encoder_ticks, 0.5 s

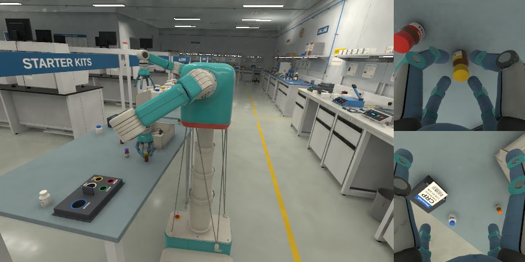R joints 69 63 -44 95 90 -109 -45, 476 -325 316, 0 0 -100, 0 100 0, 126, tips 0 -73 123, 72 0 123, 0 72 123, -72 0 123. L joints 50 49 -76 125 58 -84 80, 302 187 45, -1 0 -100, -100 9 1, 38, tips 0 26 123, 26 0 123, 0 -25 123, -25 0 123. Torso joints 558. Base. Camera -31 1073 538, 7 -93 -36, -99 -10 4
2828,2765,1547,3132,3069,810,1540,126,0,-73,123,72,0,123,0,72,123,-72,0,123,2613,2608,1182,3465,2711,1093,2955,38,0,26,123,26,0,123,0,-25,123,-25,0,123,558,0,0,2048

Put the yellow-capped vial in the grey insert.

2828,2765,1547,3132,3069,810,1540,126,0,-73,123,72,0,123,0,72,123,-72,0,123,2612,2610,1182,3467,2711,1094,2954,29,0,22,123,22,0,123,0,-21,123,-21,0,123,558,0,0,2048
